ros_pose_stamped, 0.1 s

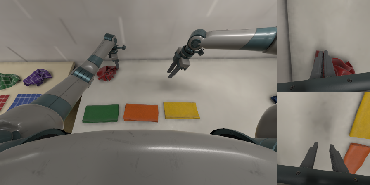R 551 -216 1009, 1 22 -98, -100 1 -1, 37. L 751 193 867, 0 0 -100, -97 -23 0, 4. Base. Head 0 62. Camera 121 -1 1547, 47 0 -88, 0 -100 0
right_pose: {position: {x: 0.5509, y: -0.2163, z: 1.0087}, orientation: {x: -0.698, y: 0.708, z: 0.076, w: 0.080}}
right_gripper: {position: 0.0371}
left_pose: {position: {x: 0.7507, y: 0.1930, z: 0.8669}, orientation: {x: -0.783, y: 0.621, z: -0.001, w: 0.002}}
left_gripper: {position: 0.0039}
base: {forward: 0.0000, left: 0.0000, turn_left: 0.000}
head: {pan: -0.001, tilt: 1.082}

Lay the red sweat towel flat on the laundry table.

right_pose: {position: {x: 0.5502, y: -0.2183, z: 1.0140}, orientation: {x: -0.696, y: 0.706, z: 0.093, w: 0.097}}
left_pose: {position: {x: 0.7466, y: 0.1968, z: 0.9020}, orientation: {x: -0.775, y: 0.632, z: 0.000, w: -0.001}}
left_gripper: {position: 0.0012}
base: {forward: 0.0001, left: 0.0000, turn_left: 0.000}
